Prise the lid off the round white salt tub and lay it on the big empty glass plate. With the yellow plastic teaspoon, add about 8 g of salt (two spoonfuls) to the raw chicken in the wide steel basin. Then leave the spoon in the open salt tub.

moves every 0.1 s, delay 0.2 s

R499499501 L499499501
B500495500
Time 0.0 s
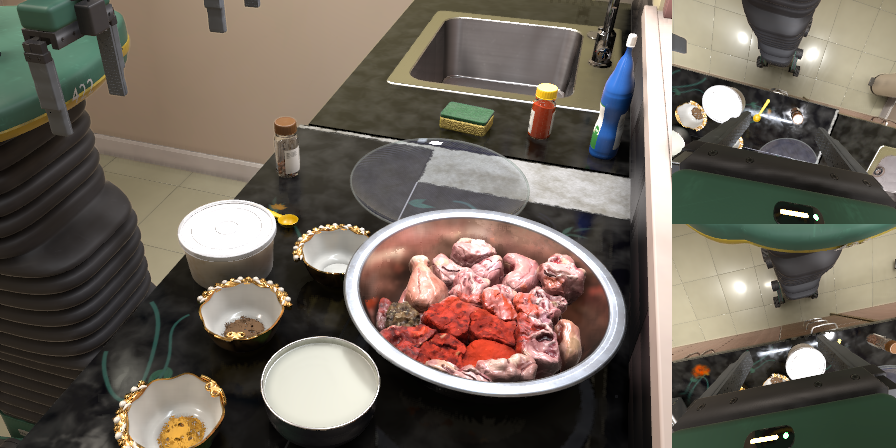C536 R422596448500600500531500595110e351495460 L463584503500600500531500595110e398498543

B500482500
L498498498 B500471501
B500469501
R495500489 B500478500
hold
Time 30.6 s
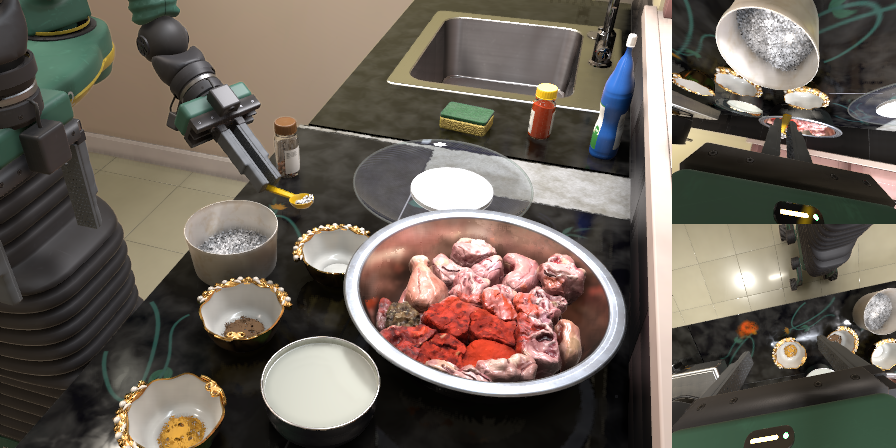C536 R433599376500600500531500595110e375505422 L481623446560553441570499571011e418515511

L537490483494497494500
L537492483494497493500
L537494483494497492500
L537497483494497492500
L537499483493497492500
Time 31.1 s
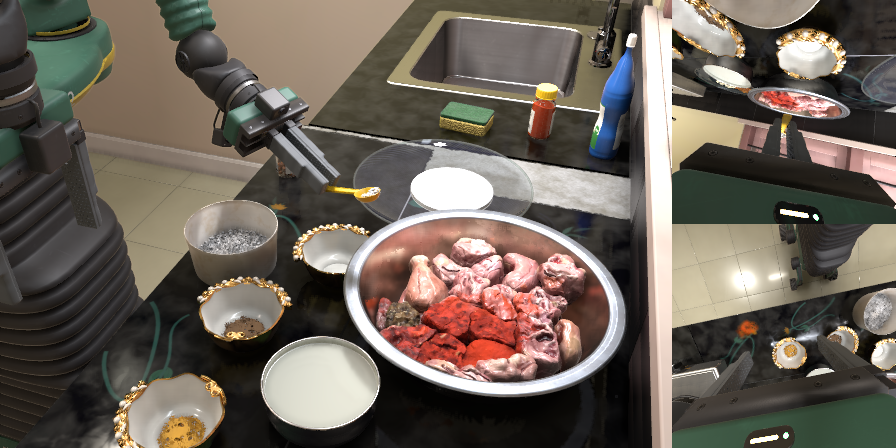C536 R433599376500600500531500595110e375505422 L502617436569540439566499575011e425523507

L536499482493497492500
L536500483493497492500
L536500482493497492500
L534500484491497495500
L520499491479495509500
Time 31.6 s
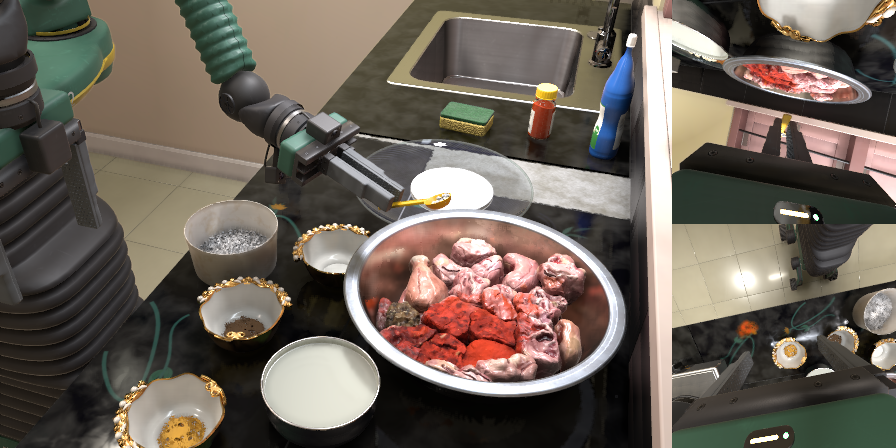C536 R434600376500600500531500595110e375505422 L523617426576523440562499578011e433540500

L506499498466493523500
L499498502460493530500
L498498503460493531500
L499498502460494531500
L499498501459494531500
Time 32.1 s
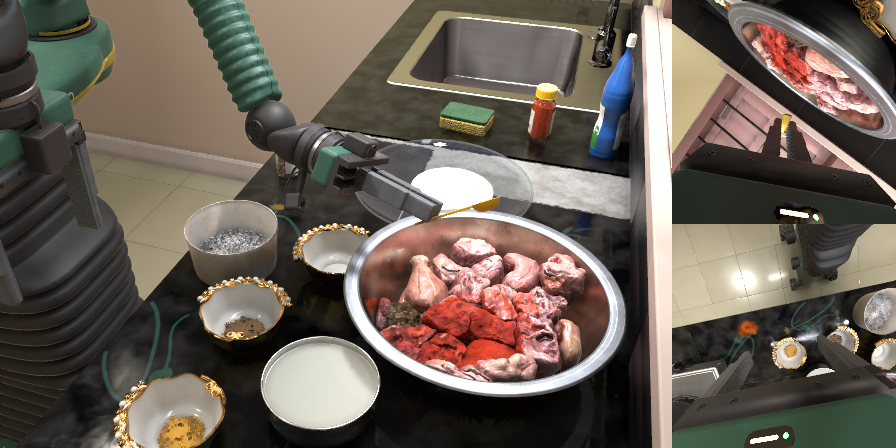C536 R434600376500600500531500595110e375505422 L532617421580514441547548574011e441552503

L499499501459493531500
L499498501459493531500
L499498501459494531500
L499498502460494531500
L499498502460493531500
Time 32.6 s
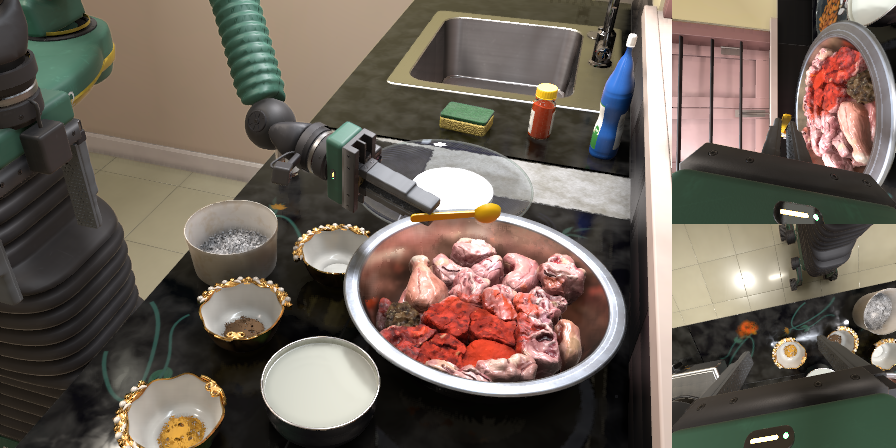C536 R434600376500600500531500595110e375505422 L532617421579515441493599516011e448559516

L499498501460493531500
L499498501459493530500
L499498502462493528500
L499498502476496517500
hold
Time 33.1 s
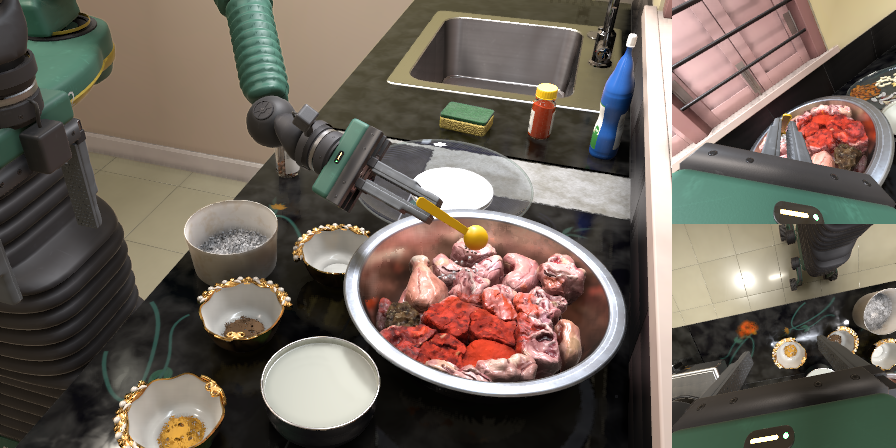C536 R433599376500600500531500595110e375505422 L532617421579515440446563444011e453572527

L499499501499500501500
L499498501500500500500
L499498501
hold
hold
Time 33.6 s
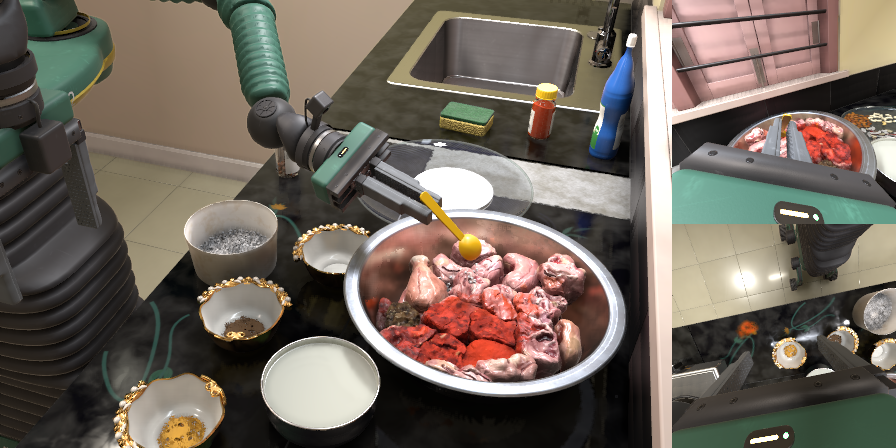C536 R433599376500600500531500595110e375505422 L532617421579514440440540431011e453577530

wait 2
L499498501518503486500
L499498501535506473500
L499498501541507468500
L499499501542507468500
L499498501542507468500
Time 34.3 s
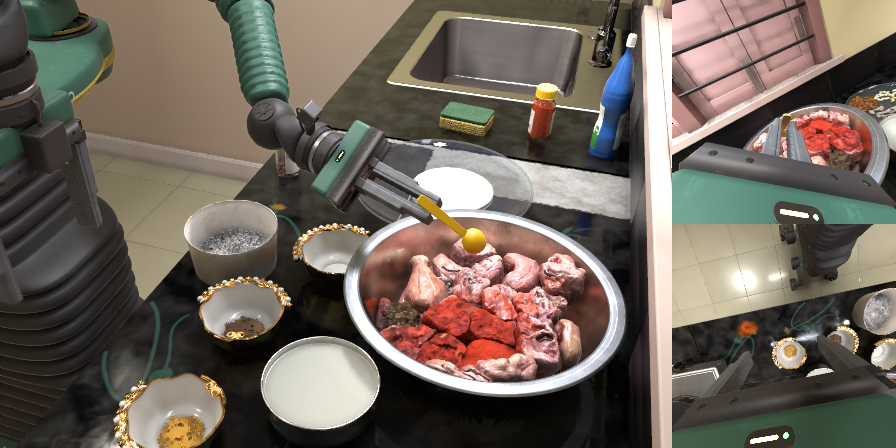C536 R434599376500600500531500595110e375505422 L532617421579514440448567448011e453571527

L499498501541507468500
L499498502541507468500
L499498502542507468500
L499498501542506468500
L499498501541506468500
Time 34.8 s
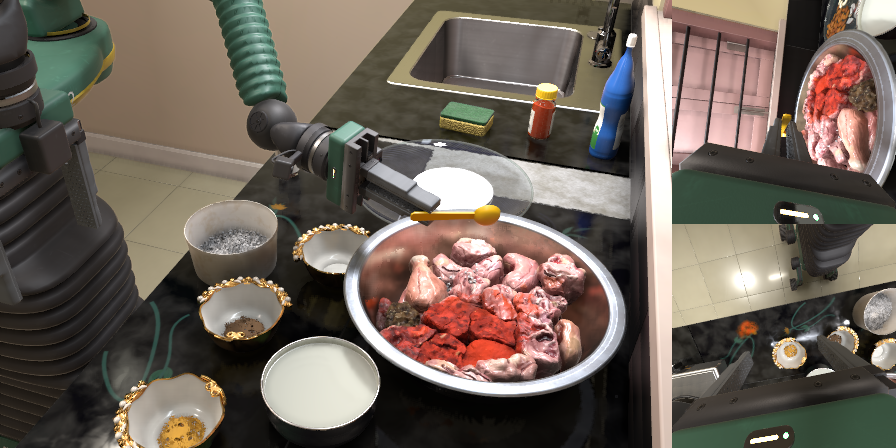C536 R433599376500600500531500595110e375505422 L532617421579514440500597523011e448558515

L499498502541507468500
L497498503540507471500
L484497509530507485500
L471497516520505500500
L464496520516505507500
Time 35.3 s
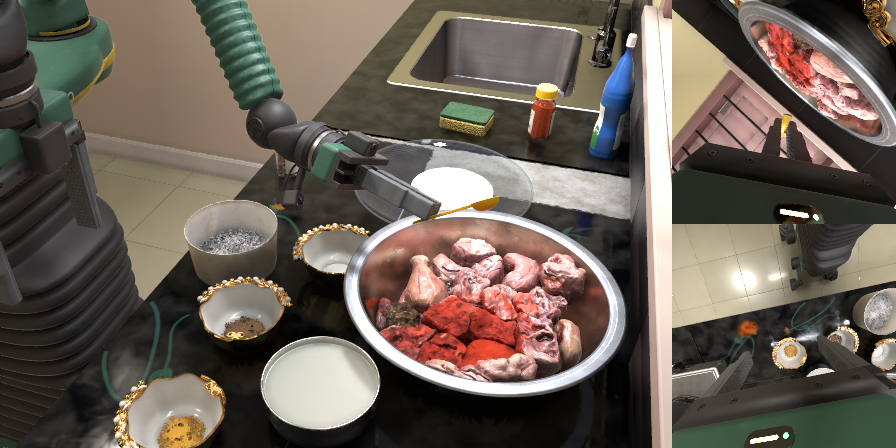C536 R433600376500600500531500595110e375505422 L532617421579514440552539577011e440551503

L462496520515505508500
L463497519515505508500
L464497518515505509500
L464497517515505509500
L463496516515505509500
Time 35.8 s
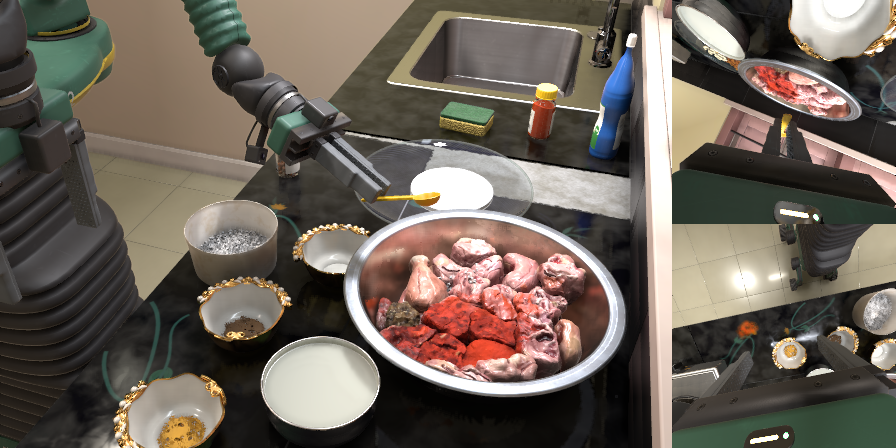C536 R433599376500600500531500595110e375505422 L514616430571539441558516580011e430529506

L464496516515505509500
L464497516515505510500
L464499516515504510500
L463500515515504510500
L464501514515504511500
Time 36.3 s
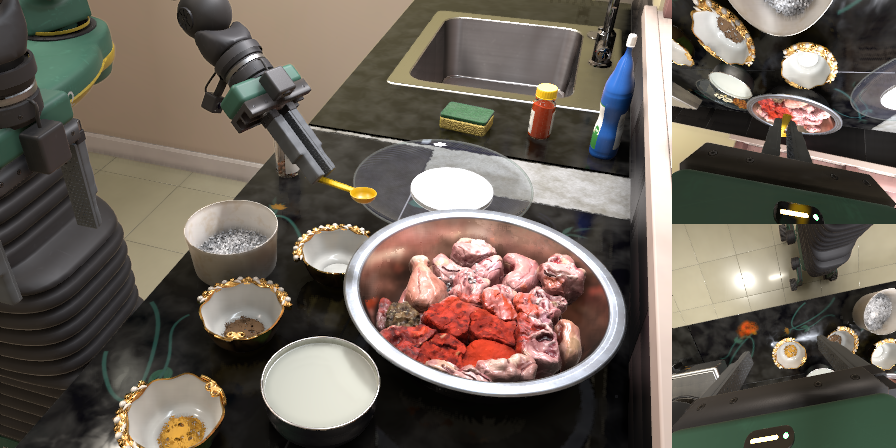C536 R433599376500600500531500595110e375505422 L496614439557564449564503577011e416514511

L463503514514503512500
L464505515513503512500
L464506515513503512500e496497503
L464508515513503513500
L465509515513502514500
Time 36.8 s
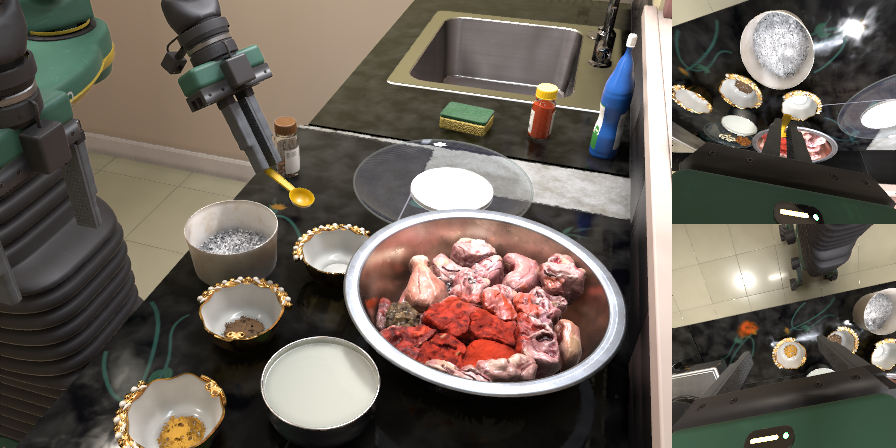C536 R433599376500600500531500595110e375506422 L477616446540585465569497572011e405508510

L465511514513502514500
L464512513513502514500e508506495
L464512512513502514500e511508495
L468511513512501513500e511509493
L480506508507501508500
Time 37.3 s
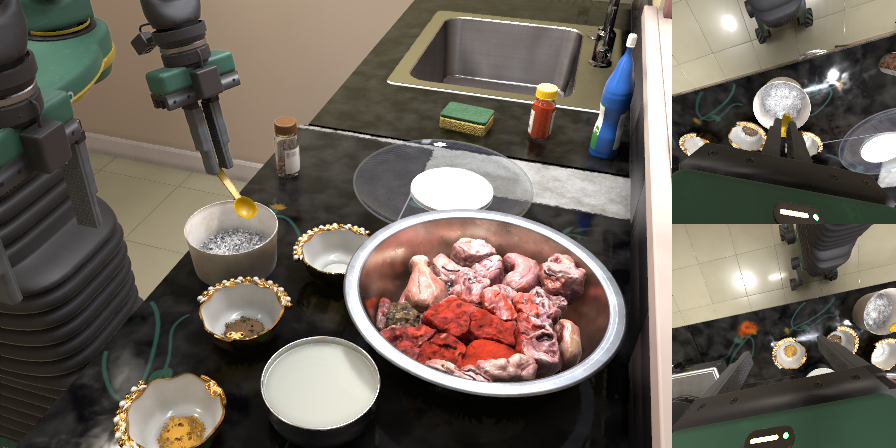C536 R433599376500600500531500595110e375506422 L458621453516598486574498568011e405508510

hold
L498499502
hold
hold
Le510502505
